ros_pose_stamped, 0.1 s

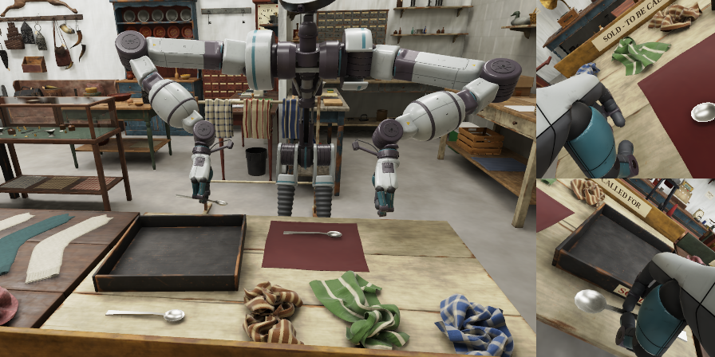R 441 -356 864, 5 -1 -100, 100 -3 5, 0, tips 24 44 133, 28 68 135, 9 56 81. L 529 242 890, 1 0 -100, -100 0 -1, 13, tips 24 -35 134, 26 -82 135, 8 -54 93. Base. Camera 1575 12 1402, -93 -11 -36, -11 99 -2
right_pose: {position: {x: 0.4406, y: -0.3556, z: 0.8639}, orientation: {x: 0.716, y: 0.698, z: 0.014, w: 0.019}}
right_gripper: {position: 0.0000}
right_thumb: {thumb_x: 0.0243, thumb_y: 0.0442, thumb_z: 0.1325}
right_index: {index_x: 0.0279, index_y: 0.0677, index_z: 0.1348}
right_middle: {middle_x: 0.0088, middle_y: 0.0556, middle_z: 0.0807}
left_pose: {position: {x: 0.5292, y: 0.2425, z: 0.8898}, orientation: {x: -0.708, y: 0.706, z: -0.003, w: 0.002}}
left_gripper: {position: 0.0128}
left_thumb: {thumb_x: 0.0242, thumb_y: -0.0347, thumb_z: 0.1337}
left_index: {index_x: 0.0257, index_y: -0.0816, index_z: 0.1352}
left_middle: {middle_x: 0.0085, middle_y: -0.0542, middle_z: 0.0928}
base: {forward: 0.0000, left: 0.0000, turn_left: 0.000}

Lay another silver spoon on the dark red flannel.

right_pose: {position: {x: 0.4433, y: -0.3481, z: 0.8749}, orientation: {x: 0.716, y: 0.698, z: 0.014, w: 0.019}}
right_thumb: {thumb_x: 0.0250, thumb_y: 0.0462, thumb_z: 0.1315}
right_index: {index_x: 0.0284, index_y: 0.0650, index_z: 0.1333}
right_middle: {middle_x: 0.0089, middle_y: 0.0557, middle_z: 0.0808}
left_pose: {position: {x: 0.5295, y: 0.2425, z: 0.8900}, orientation: {x: -0.708, y: 0.706, z: -0.003, w: 0.002}}
left_gripper: {position: 0.0130}
left_thumb: {thumb_x: 0.0243, thumb_y: -0.0347, thumb_z: 0.1337}
left_index: {index_x: 0.0256, index_y: -0.0813, index_z: 0.1351}
left_middle: {middle_x: 0.0085, middle_y: -0.0544, middle_z: 0.0925}
